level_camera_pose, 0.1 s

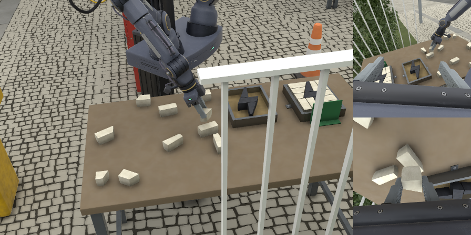R 41 942 1247, 40 91 -6, 13 0 99, 37. L 270 619 1731, -14 28 -95, -95 22 20, 110. Base. Camera 1052, -4 61 79, 100 7 0
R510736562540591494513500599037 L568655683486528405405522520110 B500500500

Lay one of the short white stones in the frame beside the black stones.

R520735572541591498505500600000
